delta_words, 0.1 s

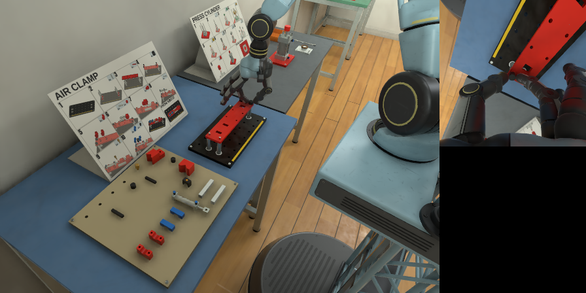R 150 597 909, 0 100 0, -100 0 0, 14, tips 0 -20 176, 30 106 170, 0 17 178, -30 107 170. Camera 1547, 3 68 73, 100 -5 0

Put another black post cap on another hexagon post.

R right 0 open 5t500497500i500500500m500503500r500500499
